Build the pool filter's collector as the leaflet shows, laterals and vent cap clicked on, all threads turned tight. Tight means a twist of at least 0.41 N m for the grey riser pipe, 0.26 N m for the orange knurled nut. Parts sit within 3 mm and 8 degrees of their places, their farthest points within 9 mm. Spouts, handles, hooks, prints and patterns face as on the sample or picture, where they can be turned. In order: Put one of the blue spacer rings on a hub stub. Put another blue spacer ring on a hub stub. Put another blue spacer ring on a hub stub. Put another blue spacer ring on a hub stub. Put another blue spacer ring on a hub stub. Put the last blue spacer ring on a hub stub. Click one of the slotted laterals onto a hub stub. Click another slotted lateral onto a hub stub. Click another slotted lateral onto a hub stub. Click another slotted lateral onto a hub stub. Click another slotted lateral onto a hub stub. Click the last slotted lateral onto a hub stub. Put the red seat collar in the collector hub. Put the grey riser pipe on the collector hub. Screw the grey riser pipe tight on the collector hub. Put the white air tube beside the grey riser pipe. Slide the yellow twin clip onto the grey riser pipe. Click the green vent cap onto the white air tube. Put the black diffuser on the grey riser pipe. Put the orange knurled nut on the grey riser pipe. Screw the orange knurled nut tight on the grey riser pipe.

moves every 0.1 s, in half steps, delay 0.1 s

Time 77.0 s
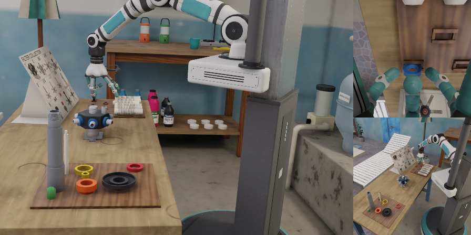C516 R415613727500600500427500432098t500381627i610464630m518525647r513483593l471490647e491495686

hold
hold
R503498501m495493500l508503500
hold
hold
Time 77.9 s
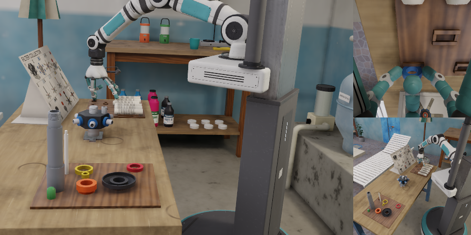C516 R415614727500600500427500432093t500381627i610464630m515519647r513483593l477492647e491496686

Rm494495496l507503497
Rm493495496l508504497
Rm493495496l508505496
hold
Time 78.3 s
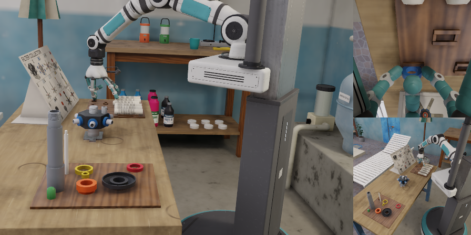C516 R415614727500600500427500432092t500381627i610464630m514518646r513483593l478492647e491496686

hold
R503480501
R503462494500498500500
R509458466501484502500
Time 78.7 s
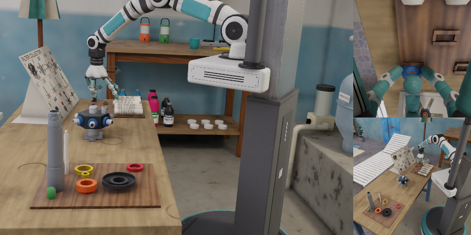C516 R415613727500600500427500432092t500381627i610464630m513518646r513483593l478492647e491495686

R514466433500470500500
R517476409500458500500
R520486394500452500500
R521490388500450500500
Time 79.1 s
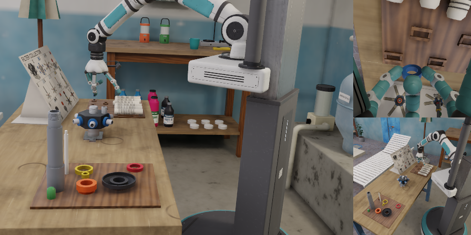C516 R418606711500600500446500416092t500381627i610464630m513518646r513483593l478492647e493481677

R521490388500450500500
R521492388499448498500
R521492388499448498500
R520490389500450500500
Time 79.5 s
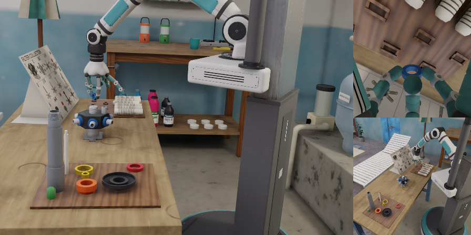C516 R422605690500600501477501403092t500381627i610464630m513518646r513483593l478492647e495474668

R520490389498450501500
R522492390497450499500
R522492390499450498500
R520490389500450500500
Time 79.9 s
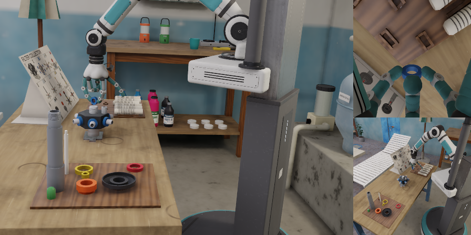C516 R426603665500600501516501401092t500381627i610464630m513518646r513483593l478492647e497468656

R521490391498450501500
R521490396498452501500
R519494405499458498500
R514498422499466498500
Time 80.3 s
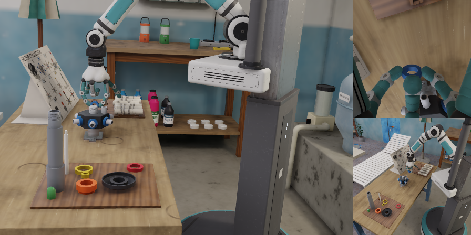C516 R430602641500600501551501414092t500381627i610464630m513518646r513483593l478492647e500464644

R512504439498472501500
R509512461498482501500
R506516481
R503510494500498500500
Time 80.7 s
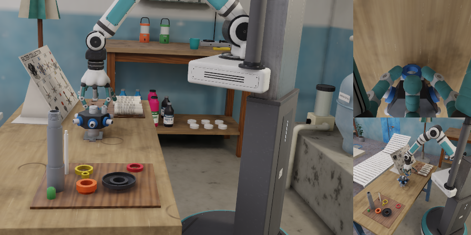C516 R432603627500600501568501427092t500381627i610464630m513518646r513483593l478492647e500464637

hold
hold
hold
R504496491498500501500
R505496479
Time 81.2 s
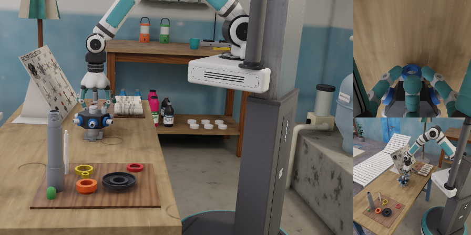C516 R432604627500600501569501427092t500381627i610464630m513518646r513483593l478492647e499465636

R505496472
R505498472
R505498475
R505498479
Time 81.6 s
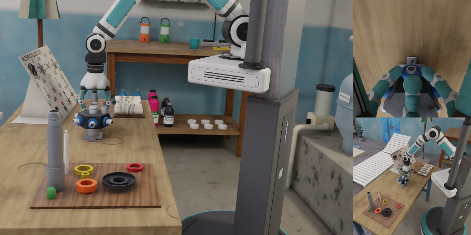C516 R433604621500600500569500427092t500381627i610464630m513518646r513483593l478492647e500465634

R504498486
hold
hold
hold
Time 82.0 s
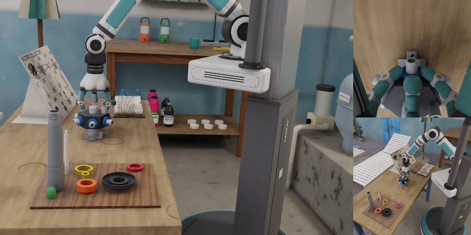C516 R433604618500600500569500427092t500381627i610464630m513518646r513483593l478492647e500465632

Rm506508500l491497500
Rm505507499l492497499
Rm505507499l492497499
Rm503504500l495498500
Rm501501501l499500500
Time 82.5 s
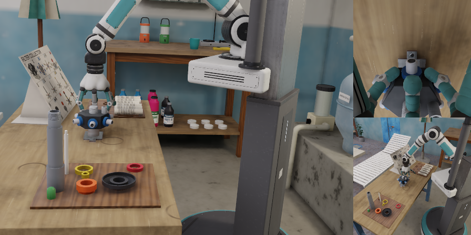C516 R433604618500600500569500427097t500381627i610464630m518524646r513483593l472490646e500465632

Rm500499501
Rm499499501l501501500
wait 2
R502480508t500532520i472509517m507510500r483522538l489497500
R501462515500502500500t500536520i468510517r462551554
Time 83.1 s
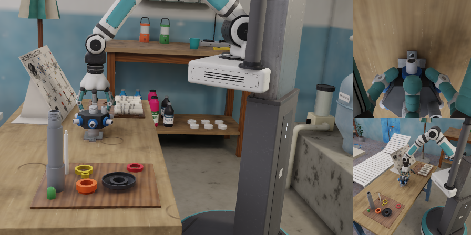C516 R433604618500600500569500427097t500382628i610465630m518525647r513484594l470490646e500465632

R507448526500512500500t500534515i469510514l490497500
R516448537500526500500t500520503i480506504
R526472556500544500500t500513500i487504501
R533504573500560500500t500511500i489504500
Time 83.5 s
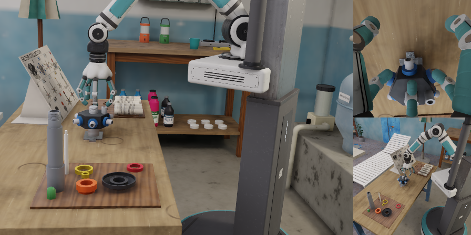C516 R435594625499600500558500419090t500422647i575476647m525535647r477531647l460487647e505459636

R537520580499566498500t500511500i489503500
R538520582500568500500t500511500i489504500
R539520581500568500500t500511500i489503500
R539520581500566500500t500511500i489504500
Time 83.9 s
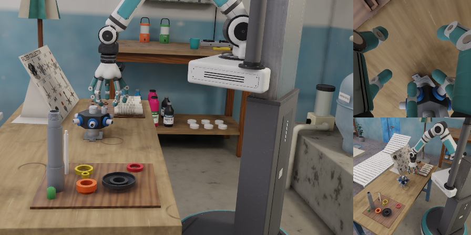C516 R443598642500600500511500401084t500436647i562480647m525535647r475534647l459487647e507457644

R538520582500566500500t500511500i489504500
R537520580502566499500t500511500i489504500
R537518578502564499500t500511500i489504500
R535518572500560500500t500501500i499500500m499499500r501499500l501501500
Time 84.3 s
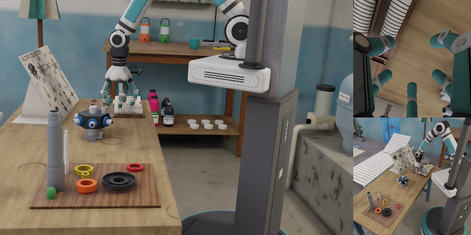C516 R451603660500600499462499407075t500449647i550484647m525535647r475534647l459487647e508456652

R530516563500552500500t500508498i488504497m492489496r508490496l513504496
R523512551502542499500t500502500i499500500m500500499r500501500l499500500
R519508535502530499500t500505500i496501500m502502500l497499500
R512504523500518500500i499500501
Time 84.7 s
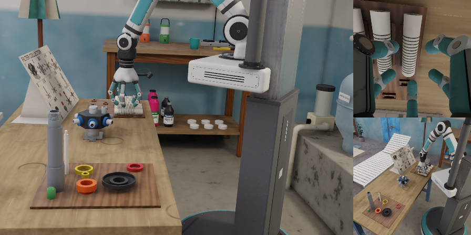C516 R456607672500600499431500427064t500455646i542486646m522530645r478531646l464488645e508457660

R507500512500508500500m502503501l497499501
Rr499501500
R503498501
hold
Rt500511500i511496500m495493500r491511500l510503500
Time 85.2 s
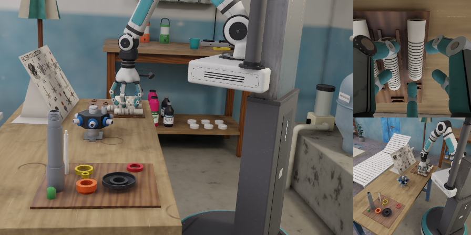C516 R457607674500600499427500431070t500457646i541487646m525535646r475535647l459487647e508457661

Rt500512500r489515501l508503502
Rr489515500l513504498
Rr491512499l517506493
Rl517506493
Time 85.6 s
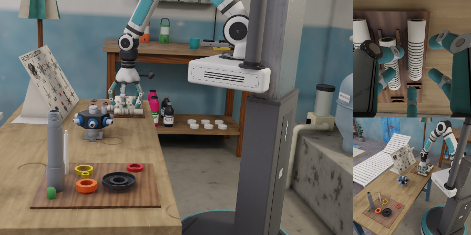C516 R457607675500600499427500431068t500468646i550483646m521529646r466547648l467489648e508457661

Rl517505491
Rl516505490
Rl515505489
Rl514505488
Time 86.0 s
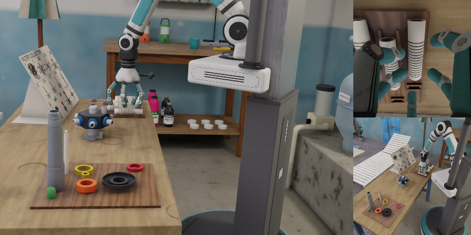C516 R457607674500600499427500431072t500469646i552483646m520528646r461554646l488496637e508457661

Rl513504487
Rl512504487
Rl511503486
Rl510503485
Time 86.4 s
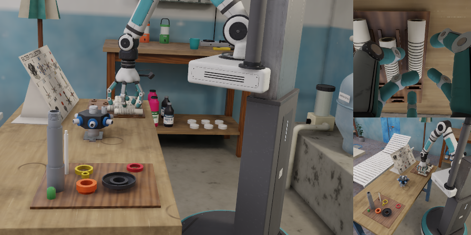C516 R457607674500600499427500431072t500469646i552483646m520528646r460554646l504501623e508457661

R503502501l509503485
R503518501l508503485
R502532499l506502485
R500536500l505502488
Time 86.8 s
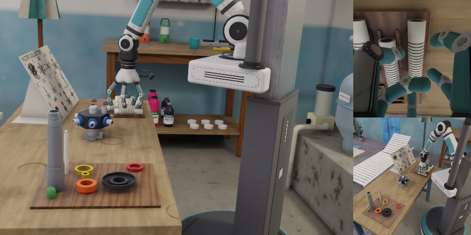C516 R457609674500600499427500431072t500469646i552483646m520528646r460554646l515505605e507458662

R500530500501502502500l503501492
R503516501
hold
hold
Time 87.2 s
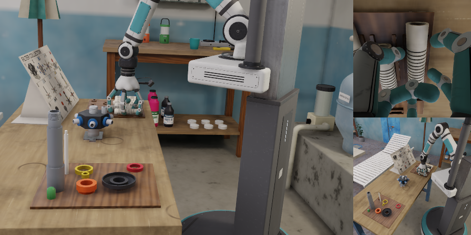C516 R457615674500600500427500432072t500469646i552483646m520528646r460554646l520507594e503462663

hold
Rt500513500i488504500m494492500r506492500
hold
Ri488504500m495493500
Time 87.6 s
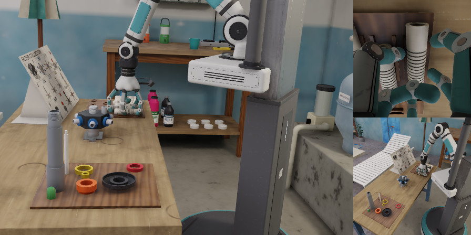C516 R457615674500600500427500432069t500471647i550483646m519527646r461553646l520507593e503462663

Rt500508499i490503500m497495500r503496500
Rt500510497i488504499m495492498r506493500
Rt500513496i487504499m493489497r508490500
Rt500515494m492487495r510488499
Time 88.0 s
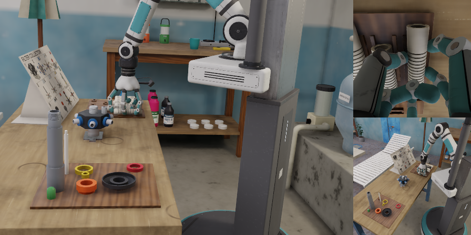C516 R457615674500600500427500432058t500479648i543487648m516523648r464550647l520507593e503462663

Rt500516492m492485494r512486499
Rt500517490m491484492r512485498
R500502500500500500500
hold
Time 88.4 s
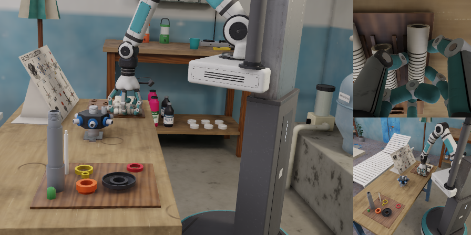C516 R457615674500600500427500432056t500481648i542487648m516522649r464549647l520507593e503462663

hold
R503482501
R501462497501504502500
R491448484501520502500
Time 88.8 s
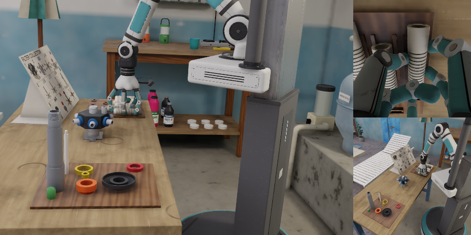C516 R457614674500600500427500432055t500481647i543488649m516522649r464549647l520507593e504462662

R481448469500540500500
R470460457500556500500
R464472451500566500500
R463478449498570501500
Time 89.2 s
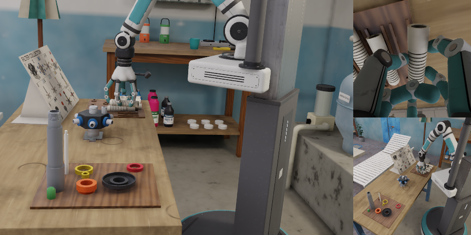C516 R453604668500600501411500453055t500481647i543488649m516522649r464549647l520507593e508456657

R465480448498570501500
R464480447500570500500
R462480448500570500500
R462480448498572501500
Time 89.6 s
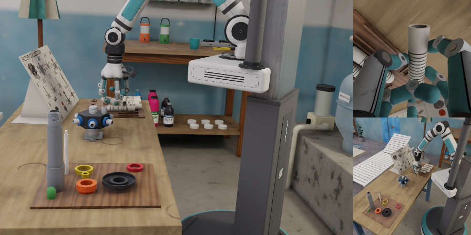C516 R444600657500600501400500504055t500481647i543488649m516522649r464549647l520507593e507457651

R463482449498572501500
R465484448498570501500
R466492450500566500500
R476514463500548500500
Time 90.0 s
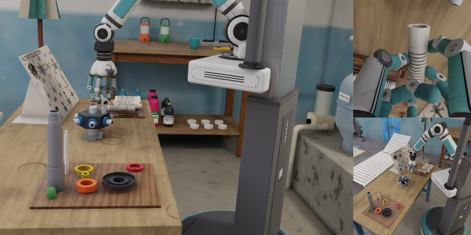C516 R436596645500600500416500554055t500481647i543488649m516522649r464549647l520507593e505458646

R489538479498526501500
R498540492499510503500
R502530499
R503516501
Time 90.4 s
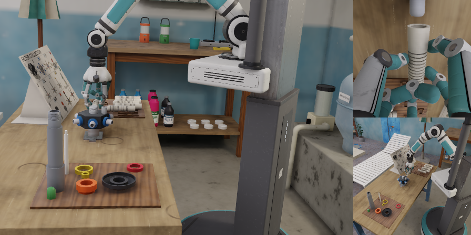C516 R432602640500600500431500573055t500481647i543488649m516522649r464549647l520507593e500463643

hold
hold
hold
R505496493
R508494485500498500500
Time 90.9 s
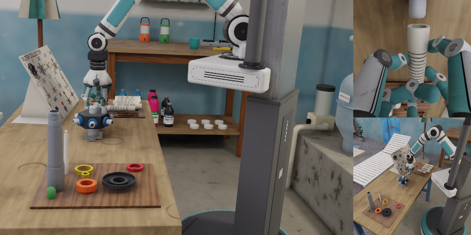C516 R432605640500600500431500573055t500481647i543488649m516522649r464549647l520507593e499465643

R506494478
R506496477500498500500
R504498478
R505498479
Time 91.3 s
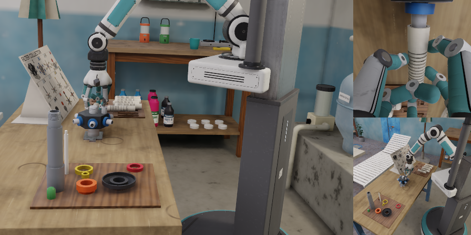C516 R433604635500600501431500572055t500481647i543488649m516522649r464549647l520507593e500464641

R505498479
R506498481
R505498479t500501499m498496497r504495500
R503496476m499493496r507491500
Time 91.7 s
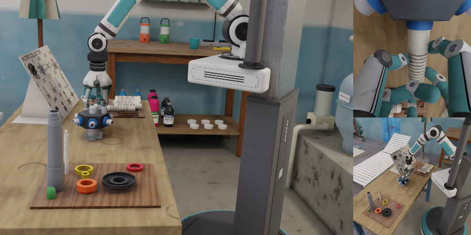C516 R433604632500600501431499572057t500482647i542490649m515524649r463551647l520507593e500464639

R503496476t500499500m500489495r511486499
R501496477t500497501m500483494
R500496484t500496501m499478492
R500496491t500494502m500478491
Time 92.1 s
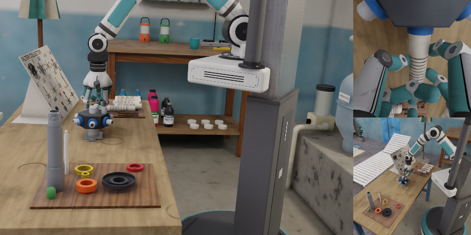C516 R434604631500600502431499572060t500484646i540493648m516525648r461555646l520507593e500464638

R499496498
R498496505
R500496504
Rt500503500m492504501
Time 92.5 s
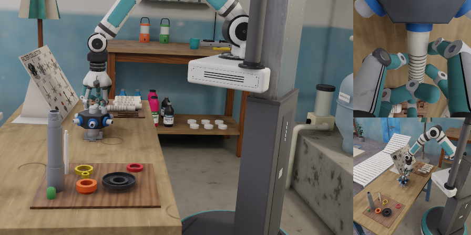C516 R433604632500600501430499572057t500480647i541489649m520516646r463551646l520507593e500464639

Rt500506499i489502497m488507502
Rt500509498i488502497m488507502
Rt500496499i511496500m498513501r497504500
R502498499t500489497i515494500m499511499r495506500
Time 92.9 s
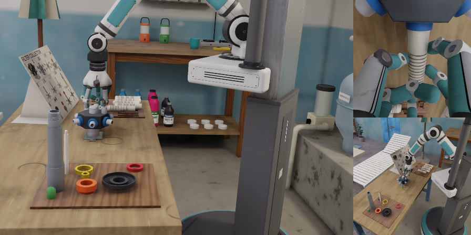C516 R433604632500600501430500572057t500481648i541490649m519520648r463551647l520507593e500464639

Ri515492500m502509499r493507500
Rt500489496i511495500m509503498r496504500
Rt500492501i501498499m505499499r501500500
Rt500498502i497500498m502498499r503497500
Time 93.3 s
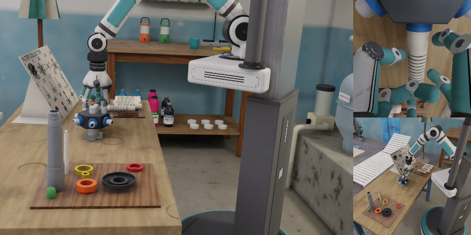C516 R433604631500600501430500572076t500470644i556483649m520530647r457557647l520507593e500464639

Rt500501503m498498500
Rt500503501m498499500
hold
Rt500501500r501500500
